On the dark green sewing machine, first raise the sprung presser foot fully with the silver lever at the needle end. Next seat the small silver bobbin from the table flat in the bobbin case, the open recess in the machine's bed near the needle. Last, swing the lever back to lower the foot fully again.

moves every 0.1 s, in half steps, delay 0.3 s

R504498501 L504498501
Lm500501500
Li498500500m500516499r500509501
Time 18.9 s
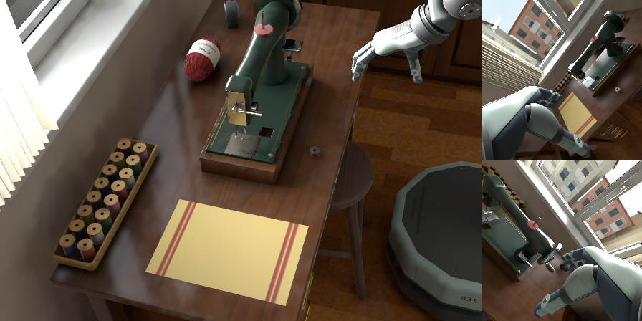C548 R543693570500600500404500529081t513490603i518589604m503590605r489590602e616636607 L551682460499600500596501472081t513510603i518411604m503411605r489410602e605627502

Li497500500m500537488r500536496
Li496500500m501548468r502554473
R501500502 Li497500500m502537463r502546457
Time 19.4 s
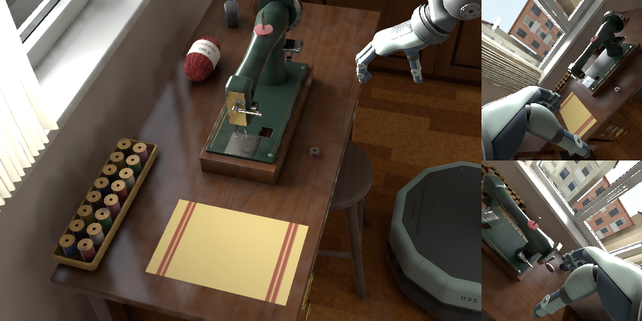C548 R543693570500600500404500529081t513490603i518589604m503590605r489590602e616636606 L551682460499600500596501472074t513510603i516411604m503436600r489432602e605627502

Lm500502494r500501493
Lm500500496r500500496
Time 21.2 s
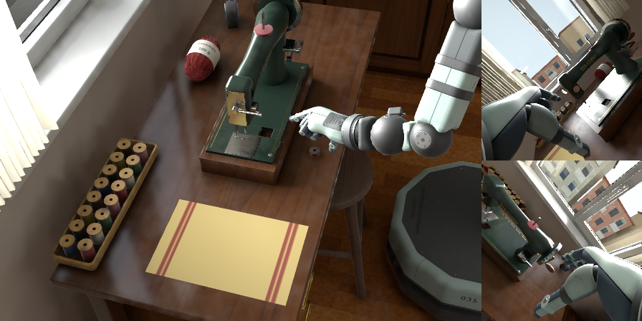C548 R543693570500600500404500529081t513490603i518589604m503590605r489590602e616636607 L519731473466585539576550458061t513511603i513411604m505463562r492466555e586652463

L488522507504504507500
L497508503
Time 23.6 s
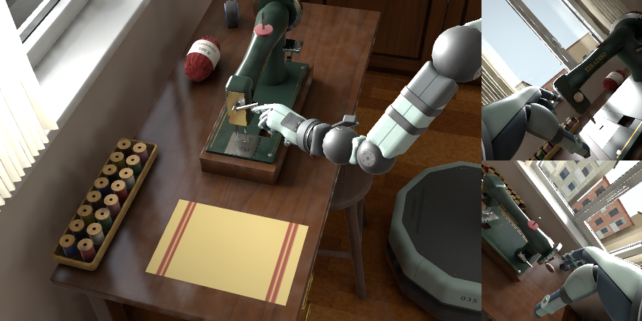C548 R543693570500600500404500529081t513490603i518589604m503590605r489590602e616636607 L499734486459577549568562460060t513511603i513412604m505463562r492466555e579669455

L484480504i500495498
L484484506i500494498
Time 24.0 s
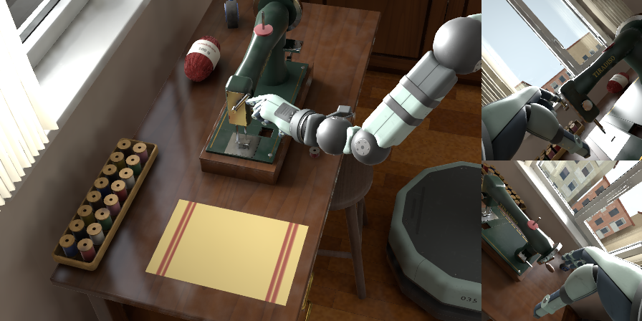C548 R543693570500600500404500529081t513490603i518589604m503590605r489590602e616636607 L496729486459577549568562459059t513511603i513414605m505463562r492466555e579666457

Li499491496
Li499488496
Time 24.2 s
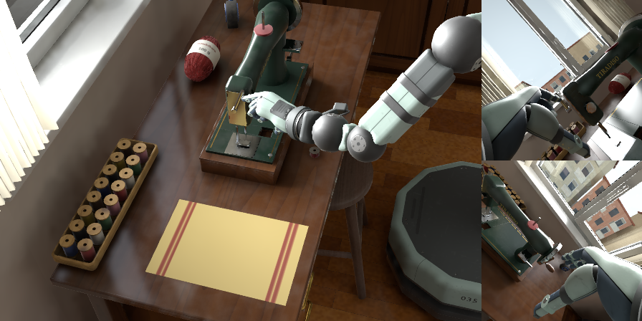C548 R543693570500600500404500529081t513490603i518589604m503590605r489590602e616636607 L495727487460577549568562459059t513511603i513415605m505463562r492466555e579666458

R501500502 Li499487495
L501498504t500498501i499495498
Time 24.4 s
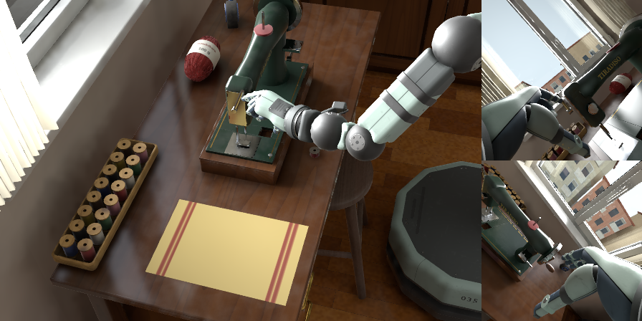C548 R543693569500600500404500528081t513490603i518589604m503590605r489590602e616636607 L494727487459577549567562459058t513511603i514417606m505463562r492466555e579666458

L515506500t500495501i499501499
L530514497t500492501i499506500
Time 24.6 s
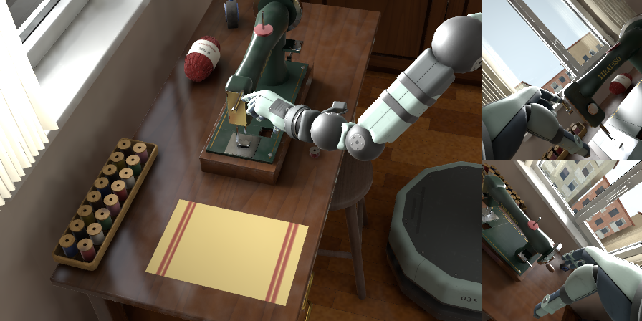C548 R543693569500600500404500528081t513490603i518589604m503590605r489590602e616636607 L494727487459577549567562459058t513511603i514418606m505463562r492466555e579666458

L550528498492502498500t500490501i500511501
L561538505487502495500t500490500i500512500
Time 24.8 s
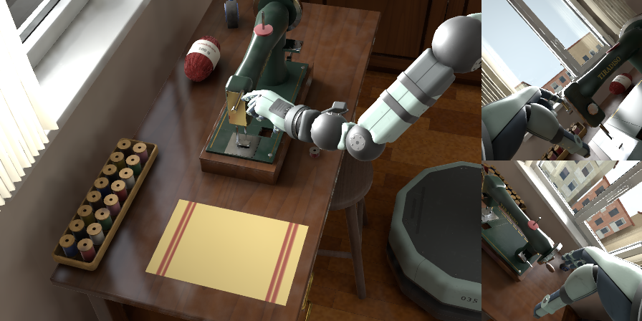C548 R543693569500600500404500529081t513490603i518589604m503590605r489590602e616636607 L494727487459577549567562459057t513510603i513417605m505463562r492466555e579666458

R506498501 L555544520477504492500i500511500
L543546533469506490500t500494499i500510500
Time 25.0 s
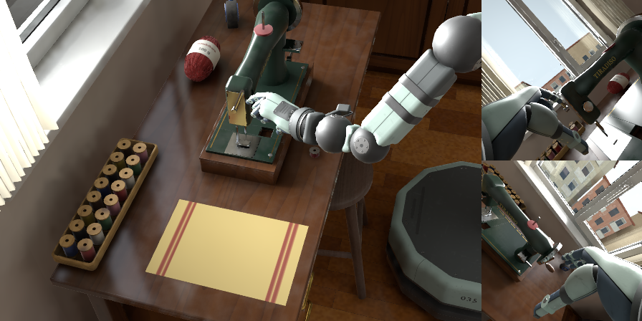C548 R543693570500600500404500529081t513490603i518589604m503590605r489590602e616636607 L498729487460577549567561459051t513506604i513420605m505463562r492466555e579666457

L535550540468506488500t500493500i500504500
L535550542468504488500t500490500i500504500
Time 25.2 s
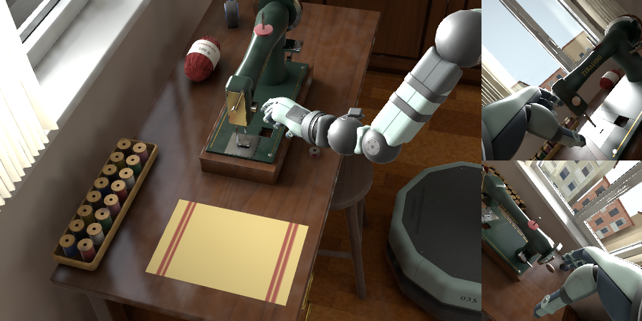C548 R543693569500600500404500529081t513490603i518589604m503590605r489590602e616636607 L504734487462581544569557455040t513498605i513428605m505463562r492466555e580664458

L536548538468504488500t500497500i500504499
L536548538468506488500t500488499i501515497m500500498r500500498
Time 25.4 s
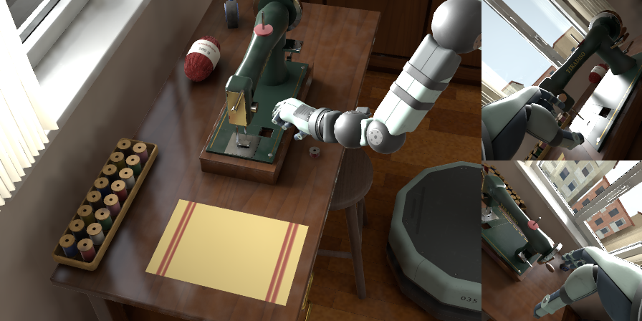C548 R543693570500600500404500528081t513490603i518589604m503590605r489590602e616636607 L508740491466587535569549447035t513496604i513433606m505463562r492466555e578660463

L536548538468506488500t500501500i500501500m499500500r500500501
R504498501 L535548540468506488500t500497500i500497501m500500501r500500501
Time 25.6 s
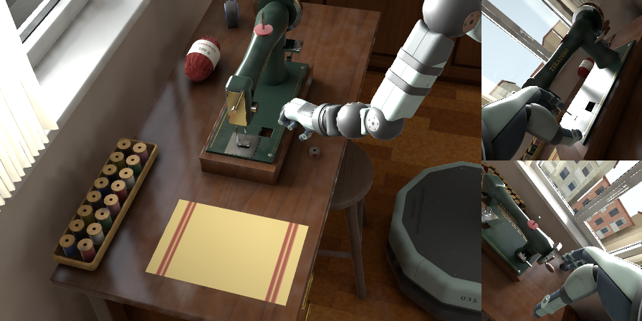C548 R543693570500600500404500529081t513490603i518589604m503590605r489590602e616636607 L512746495470592525571539441028t513490605i513435605m505463562r492466555e576657469

L535550540468506488500m500500501r500500501
L536550538469504490500
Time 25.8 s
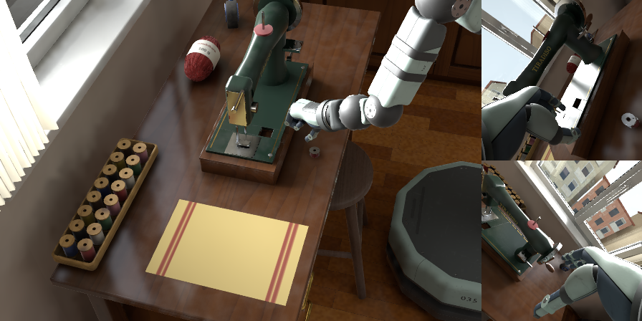C548 R543693570500600500404500529081t513490603i518589604m503590605r489590602e616636607 L516751498475596514571528435021t513486604i513442604m505463562r492466555e573655476

L531554532475504492500
L523556524481504493500
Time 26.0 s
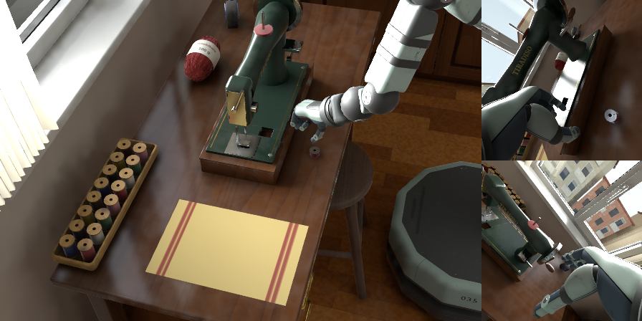C548 R543693570500600500404500529081t513490603i518589604m503590605r489590602e616636607 L519757502479598503570517431024t513487605i513438605m505464562r492466556e571654484

L512548511
L503534503496500499500
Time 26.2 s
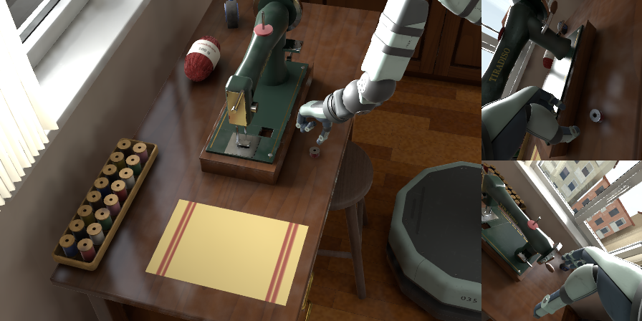C548 R543693570500600500404500529081t513490603i518589604m503590605r489590602e616636607 L523763506483598492570507429024t513486605i513436606m505463562r492466556e568654493

L502518500
hold
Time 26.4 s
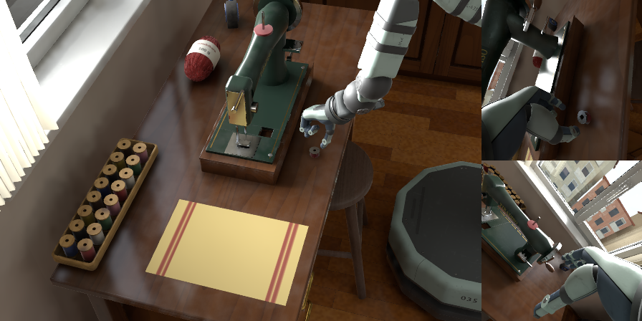C548 R543693570500600500404500529081t513490603i518589604m503590605r489590602e616636606 L525770508485598486569500427023t513486605i513436606m505463562r492466556e564658499

hold
hold
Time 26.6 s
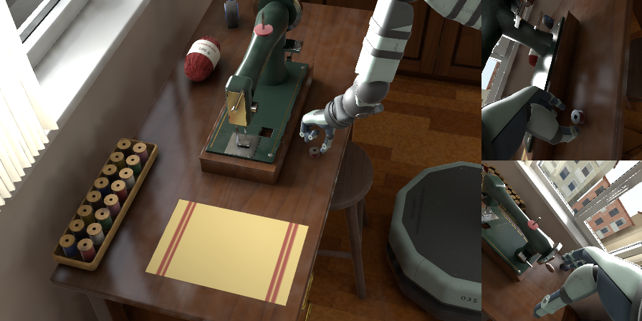C548 R543693570500600500404500529081t513490603i518589604m503590605r489590602e616636606 L525773507485598486569500428023t513486605i513436606m505463562r492466556e564660499

L502498500
L502504500
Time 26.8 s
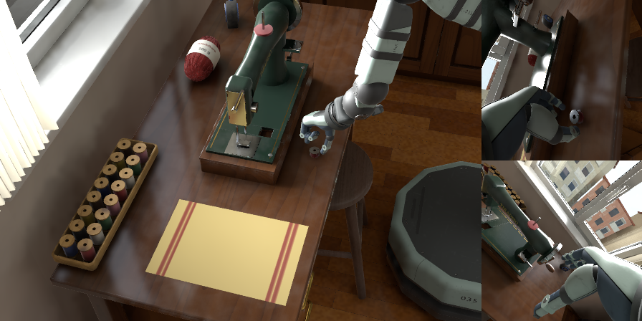C548 R543693570500600500404500529081t513490603i518589604m503590605r489590602e616636607 L525773508485598486569500428023t513486605i513436606m505463562r492466556e563660499

L502508500
L502510500
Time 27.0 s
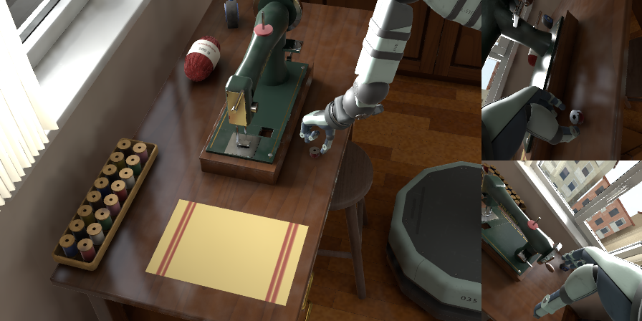C548 R543693570500600500404500529081t513490603i518589604m503590605r489590602e616636607 L525773508485598486569500428023t513486605i513436606m505463562r492466556e563660499

L502508500
L501508502
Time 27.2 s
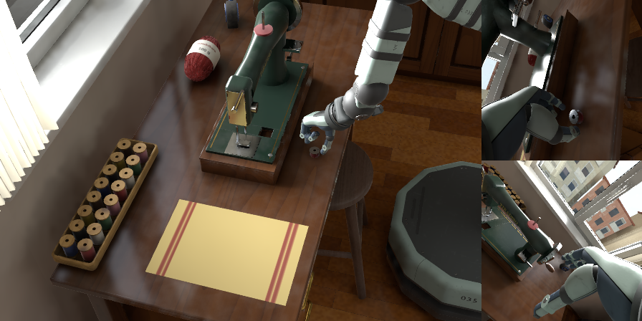C548 R543693570500600500404500529081t513490603i518589604m503590605r489590602e616636607 L525774508485598486569500428023t513486605i513436606m505463562r492466556e563661499

L501510502
L502510500
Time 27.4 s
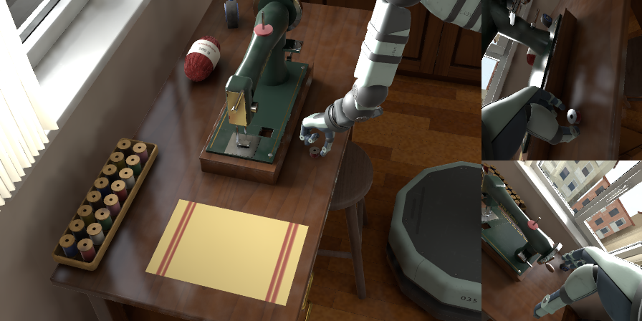C548 R543693570500600500404500529081t513490603i518589604m503590605r489590602e616636607 L525775507485598486569500428023t513486605i513436606m505463562r492466556e562662499

L502510500
L502510500
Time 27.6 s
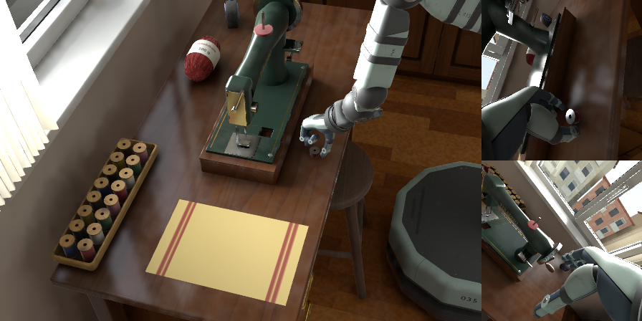C548 R543693570500600500404500529081t513490603i518589604m503590605r489590602e616636607 L525776508485598486569500428023t513486605i513436606m505463562r492466556e562663499

L502510500
L502498500
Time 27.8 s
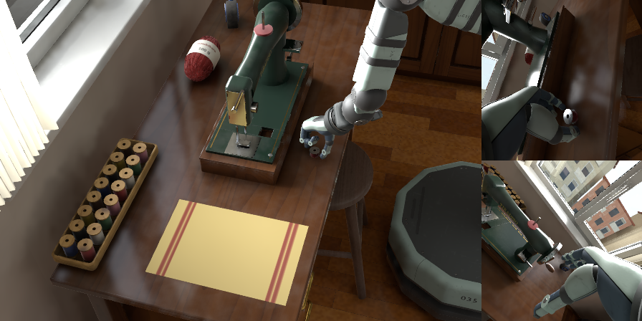C548 R543693570500600500404500529081t513490603i518589604m503590605r489590602e616636607 L525777508485598486569500428023t513486605i513436606m505463562r492466556e561664499

hold
Li500499500
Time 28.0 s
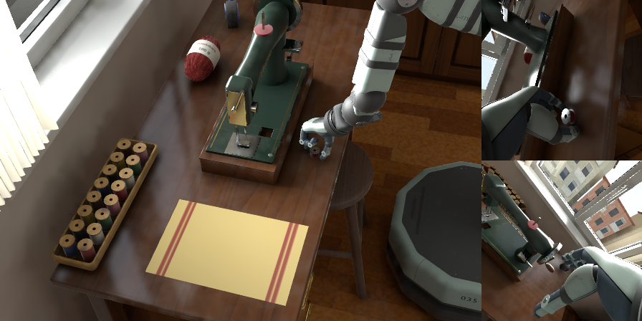C548 R543693570500600500404500529081t513490603i518589604m503590605r489590602e616636607 L525778508485598486569500428023t513486605i513437605m505463562r492466556e561665499

hold
hold
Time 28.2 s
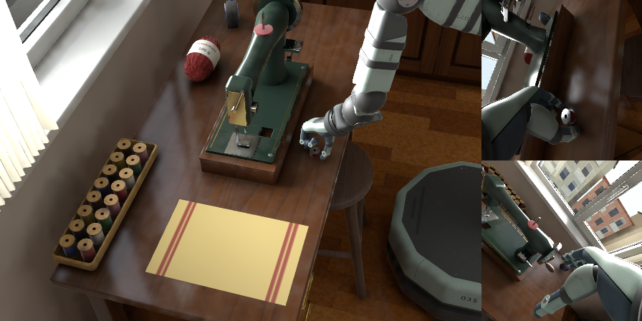C548 R543693570500600500404500529081t513490603i518589604m503590605r489590602e616636607 L525778508485598486569500428023t513486605i513436606m505463562r492466556e561665499

hold
Lt500499500i500501500
L502496500t500496500i500504500
L502494500t500495500i500505500
Lt500495500i500505500
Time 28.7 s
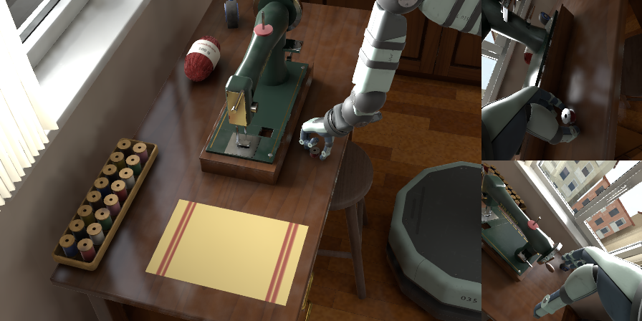C548 R543693570500600500404500529081t513490603i518589604m503590605r489590602e616636607 L525778507485598486569500428024t513486605i513436605m505463562r492466556e561665499

Lt500495500i500505500
Lt500496500i500506500
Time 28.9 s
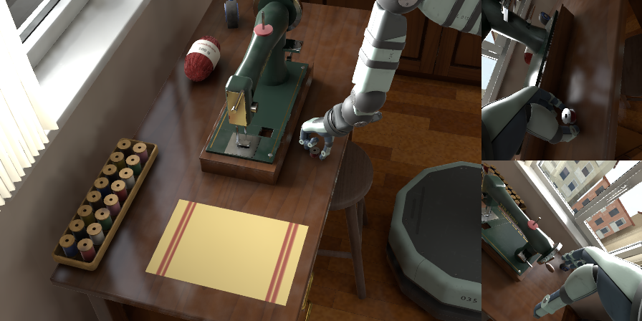C548 R543693570500600500404500529081t513490603i518589604m503590605r489590602e616636607 L525778507485598486569500428019t513483605i513439605m505464562r492466556e561665499

Lt500495500i500506500
Lt500495500i500506500
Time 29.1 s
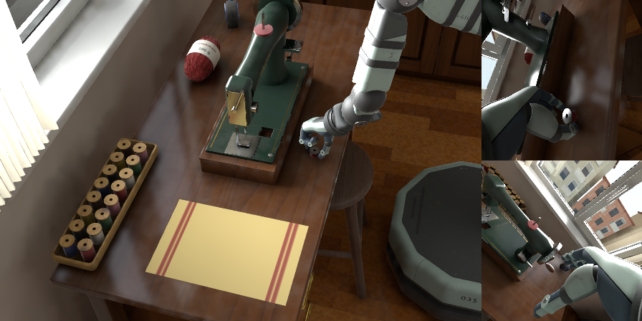C548 R543693570500600500404500529081t513490603i518589604m503590605r489590602e616636607 L525778507485598486569500428016t513481605i513441606m505464562r492466556e561665499

L502496500t500497499i500504499
L502480500t500493498i501508498m500500498r500500498
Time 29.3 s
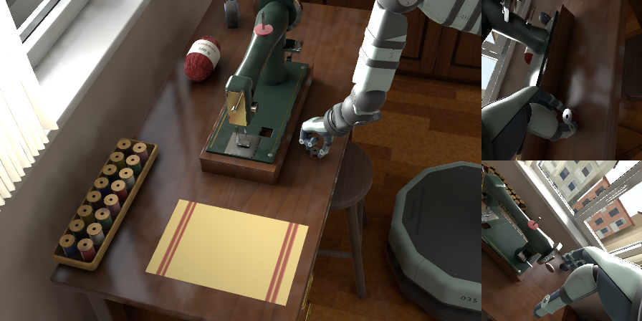C548 R543693570500600500404500529081t513490603i518589604m503590605r489590602e616636607 L525778507485598486569500428013t513479605i513443606m505464562r492466556e561665499

L500460502t501490497i502510496m500500497
L495438503t501489497r500500497
L486422505t501488497i502511497m500500497
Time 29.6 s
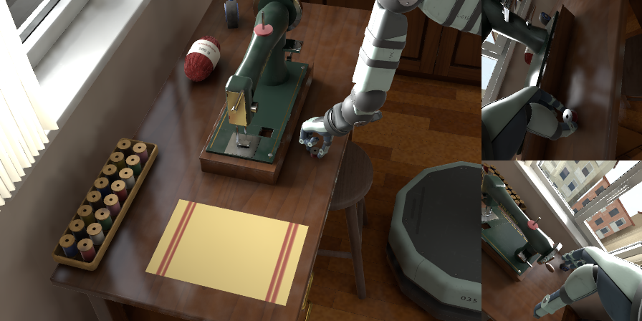C548 R543693570500600500404500529081t513490603i518589604m503590605r489590602e616636607 L525778507485598486569500428012t513478605i513445606m505464562r492466556e561665499

L463426509i501511497m500500497r500500498
L437444513t501488497r500500498
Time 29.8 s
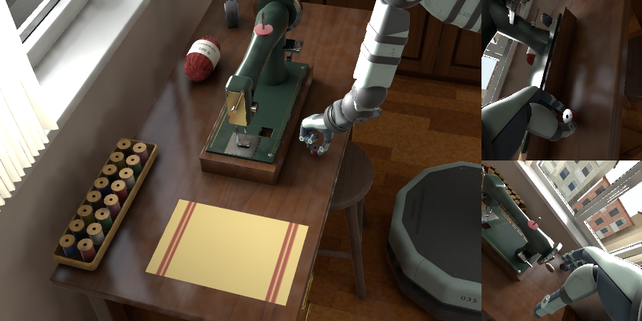C548 R543693570500600500404500529081t513490603i518589604m503590605r489590602e616636607 L524772507485598486569500428011t513478604i513446605m505463560r492466554e564658500

L419472517i501512497m500500497r500500498
L416494516r500500498
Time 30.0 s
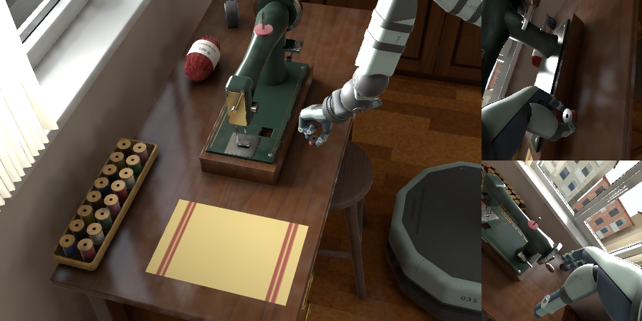C548 R543693570500600500404500529081t513490603i518589604m503590605r489590602e616636607 L523766508485598486569500428011t513477604i513446605m505463559r492466553e567655500

L429504513m500500497r500500498
L448506512501500502500
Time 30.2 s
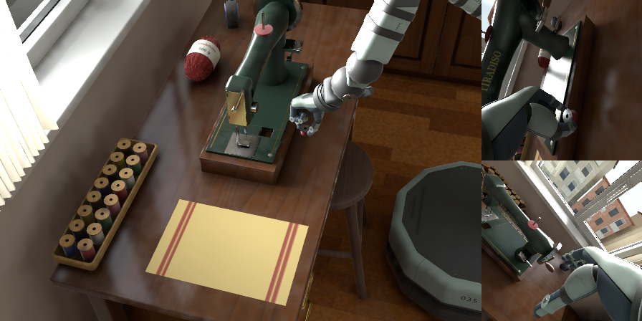C548 R543693570500600500404500529081t513490603i518589604m503590605r489590602e616636606 L514759509485598486569500428010t513477604i513446605m505463557r492466551e568653503

L465508510t501487497m500500498r500499498
L476510506
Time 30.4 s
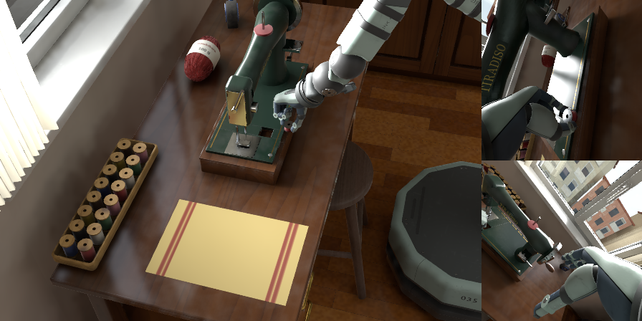C548 R543693570500600500404500529081t513490603i518589604m503590605r489590602e616636606 L507759511485598486569500427011t513477604i513446605m505463556r492466551e567655504

L487508503
Lm500499499r500499499
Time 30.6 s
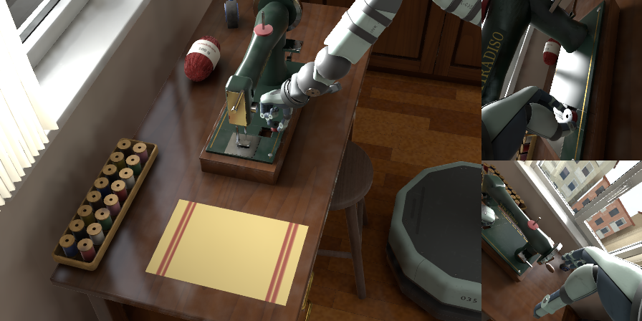C548 R543693570500600500404500529081t513490603i518589604m503590605r489590602e616636606 L501760512485598486569500427011t513477604i513446606m505463554r492466549e564658504

L501498502
hold
